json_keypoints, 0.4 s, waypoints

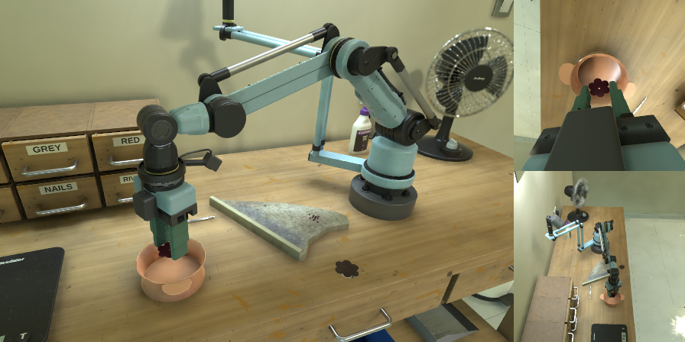R 437 -311 77, 0 0 -100, -27 -96 0, 38. Camera 776 -9 456, -81 -35 -47, -42 91 4
{"arm": {"points": [437.6, -310.8, 197.4, 445.2, -283.0, 77.4, 429.7, -338.5, 77.4]}}

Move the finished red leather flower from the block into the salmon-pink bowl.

{"arm": {"points": [437.3, -310.5, 184.7, 444.5, -284.6, 64.7, 430.0, -336.4, 64.6]}}
